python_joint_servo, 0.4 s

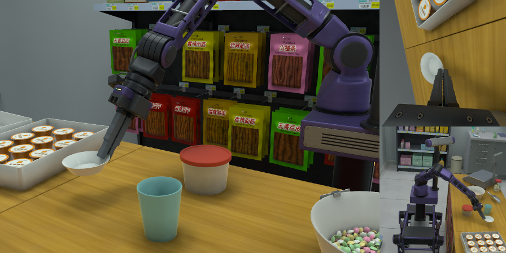R joints -24 50 43 93 -58 20 -66, 383 568 82, 18 55 -82, -24 -78 -58, 2. Torso joints 71. Camera -136 1118 361, 48 -83 -29, -87 -50 0
arm.servo_j([-0.421, 0.864, 0.758, 1.627, -1.012, 0.350, -1.150])
arm.gripper.move(0.002)
torso.move(0.071)

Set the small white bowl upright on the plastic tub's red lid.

arm.servo_j([-0.109, 0.815, 1.071, 1.888, -0.926, 0.399, -1.487])
arm.gripper.move(0.000)
